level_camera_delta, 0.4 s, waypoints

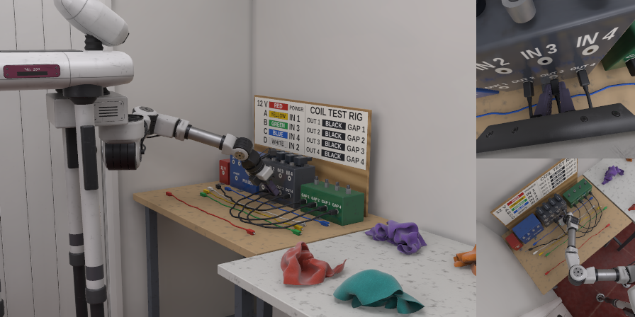R 132 562 2258, 53 78 35, 55 0 -83, 15. Base. Camera 617, 0 19 98, 100 0 0

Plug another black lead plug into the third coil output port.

R511501508501500499485 B500500500
